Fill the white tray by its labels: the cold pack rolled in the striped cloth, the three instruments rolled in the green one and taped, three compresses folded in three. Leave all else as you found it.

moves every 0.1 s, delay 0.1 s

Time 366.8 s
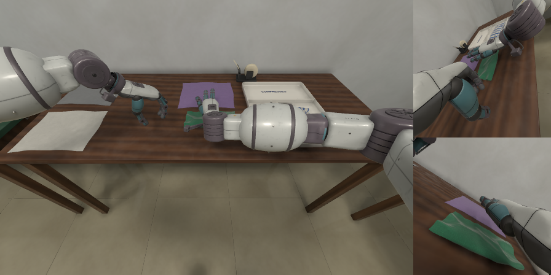C549 R501629396501588547502453588035t573628592i538677619m506690626e609572314 L445607369500600500424500435050t521477653i530407654m506407655e343541275 E500549

R506515512500502500500
R505515511500502500500
R505517510500503500500e495507501
R504517509e493506502
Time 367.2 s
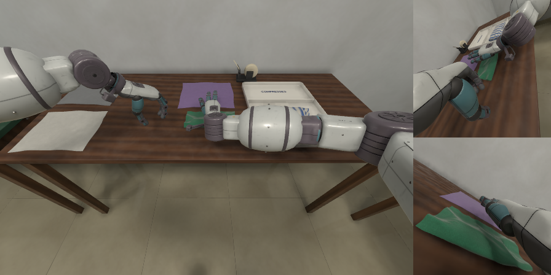C549 R504635402503589546506454588035t573628592i538677619m506690626e608574314 L445607369500600500424500435050t521477653i530407654m506407655e343541275 E500549

R503517507501502500500e494507501
R502517505
R501515503500501500500
R500512502
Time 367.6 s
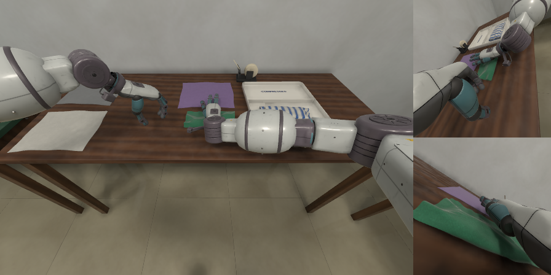C549 R506642405504588547508453588035t573628592i538677619m506690626e605577314 L445607369500600500424500435050t521477653i530407654m506407655e343541274 E500549

R500507501
hold
R500500500
hold
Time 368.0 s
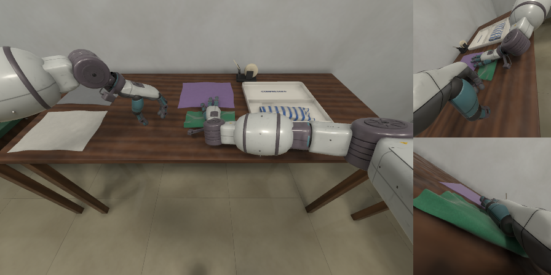C549 R506645405505589546509453588035t573628592i538677619m506690626e604579314 L445607369500600500424500435050t521477653i530407654m506407655e343541274 E500549

hold
R500501499
R500502499
R500503499
hold
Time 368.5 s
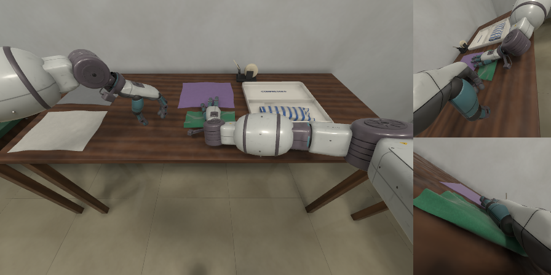C549 R506646405505589546509454588035t573628592i538677619m506690626e604579314 L445607369500600500424500435050t521477653i530407654m506407655e343541275 E500549

R500503500
hold
Rt499501500
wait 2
R500502498
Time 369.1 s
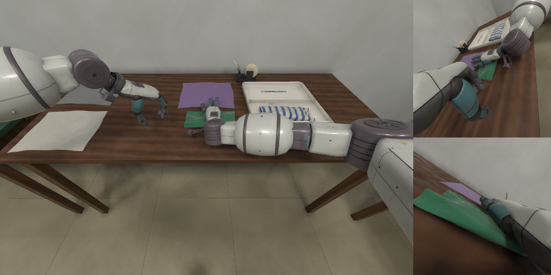C549 R506646405504589546509454588035t573628592i538677619m506690626e604579314 L445607369500600500424500435050t521477653i530407654m506407655e343541275 E500549

R500502495
R500503492
R500502490e502500499
R501502489
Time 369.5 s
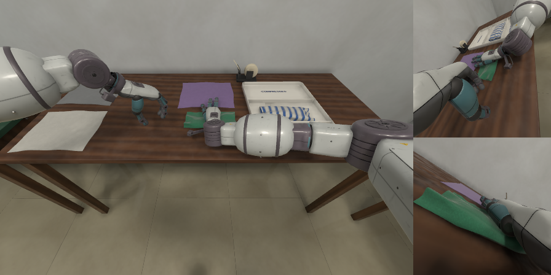C549 R506646403504589546509454588035t572628592i538677619m506690626e605580313 L445607369500600500424500435050t521477653i530407654m506407655e343541275 E500549

R501503488
R501503487
R501503487
R500503487
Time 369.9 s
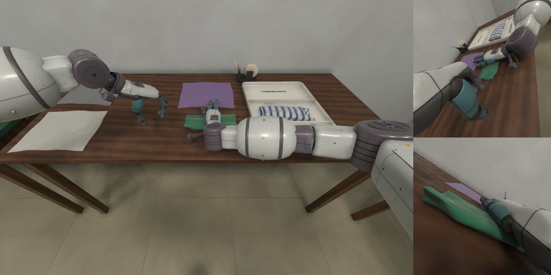C549 R506646399504589546509454588035t572628592i538677619m506690626e607580313 L445607369500600500424500435050t521477653i530407654m506407655e343541275 E500549

R500503487e502502498
R500503487t501500500e502501498
R500503486e502501498
R500504487
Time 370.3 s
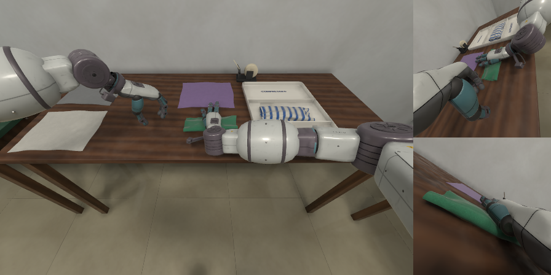C549 R506646393504589546509454588035t572628592i538677619m506690626e608580312 L445607369500600500424500435050t521477653i530407654m506407655e343541275 E500549

R500504487
R501504487t501499500
R501504486t500499500
R501504486
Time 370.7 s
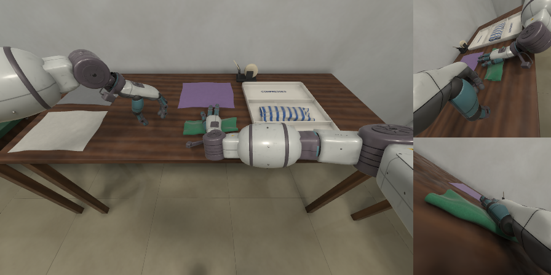C549 R506646388504589546509454588035t573628592i538677619m506690626e609581310 L445607369500600500424500435050t521477653i530407654m506407655e343541275 E500549

R501504487
R500505488e500502499
R500505489t500500501e500500500
R500505491e500502499
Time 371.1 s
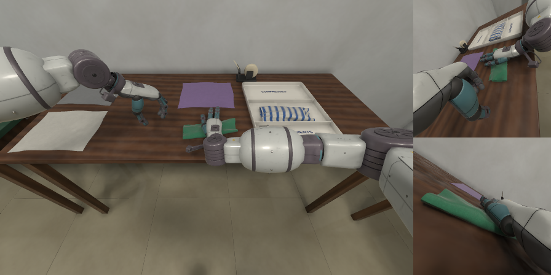C549 R506646383504589546509454588036t572628591i538677619m506690626e611582309 L445607369500600500424500435050t521477653i530407654m506407655e343541275 E500549

R500505493
R501505496
R501505498
hold
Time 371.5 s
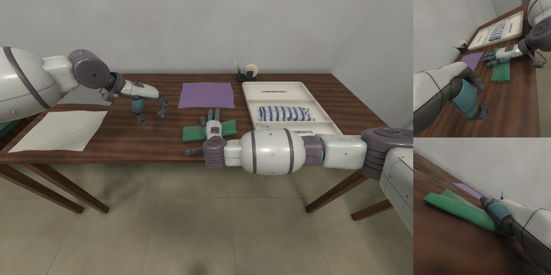C549 R506646381504589546509454588035t572628592i538677619m506690626e611582309 L445607369500600500424500435050t521477653i530407654m506407655e343541275 E500549

hold
hold
R500504497503500499500t501500500
R500503495505500499500
R500503493505500499500
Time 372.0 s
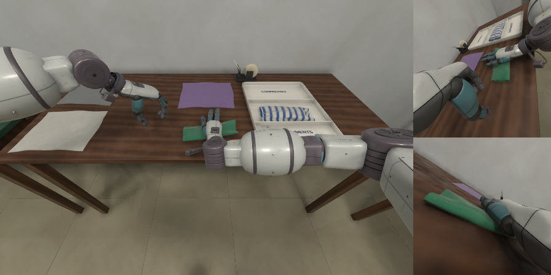C549 R506646381504589546509454588035t572628592i538677619m506690626e611583309 L445607369500600500424500435050t521477653i530407654m506407655e343541275 E500549

R501503492504500499500t499501499
R501503491t500500499
R501504490
R500504490t499500500e500501499
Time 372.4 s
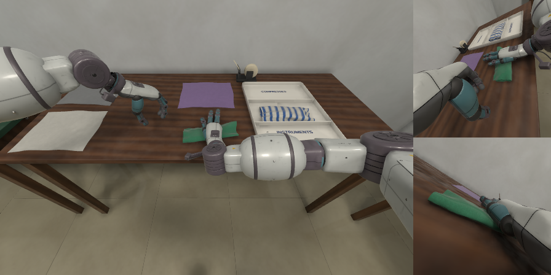C549 R506645377504587550509450586035t573628591i538677619m506690626e611584308 L445607369500600500424500435050t521477653i530407654m506407655e343541275 E500549

R500504489t500500501
R500505489
R500505489
R501505489
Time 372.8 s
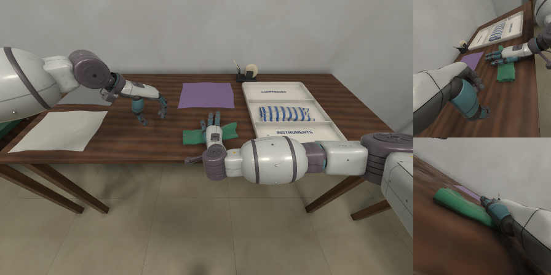C549 R506646374504586550509450586035t572628591i538677619m506690626e612585307 L445607369500600500424500435050t521477653i530407654m506407655e343541275 E500549

R501505490t501500500
R501505492
R501506494t502499500
Rt497501501
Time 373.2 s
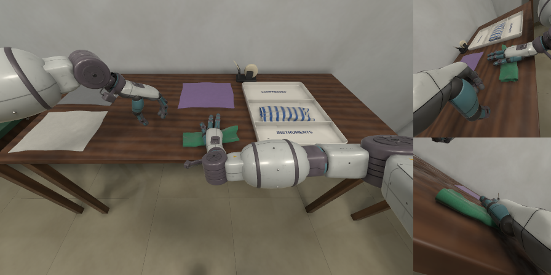C549 R506646370504587550510450586036t574628591i538677619m506690626e613586306 L445607369500600500424500435050t521477653i530407654m506407655e343541275 E500549

hold
Rt499500501
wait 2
Rt502499500
hold
